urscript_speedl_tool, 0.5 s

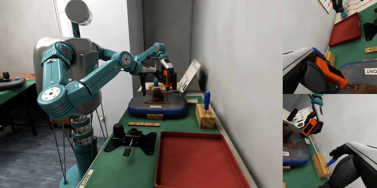R 48 225 767, 29 94 18, 79 -34 50, 96, tips 15 -12 123, 23 106 124, 6 106 125. L 154 259 1025, 0 100 1, -49 -1 87, 36, tips 15 -22 124, 20 -72 125, 4 -73 125. Base. Camera 492, -2 32 95, 100 5 0

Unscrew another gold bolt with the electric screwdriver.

speedl(in_tool([0.000, 0.000, 0.000, 0.00, 0.00, 0.00]), a=5) # right
rq_move(0) # right
set_thumb([0.000, 0.000, 0.000]) # right
set_index([0.000, 0.000, 0.000]) # right
set_middle([0.000, 0.000, 0.000]) # right
speedl(in_tool([0.001, 0.001, 0.005, 0.00, 0.00, 0.00]), a=5) # left
rq_move(199) # left
set_thumb([0.000, 0.000, 0.000]) # left
set_index([0.000, 0.000, 0.000]) # left
set_middle([0.000, 0.000, 0.000]) # left
set_base([0.000, 0.000, 0.000])
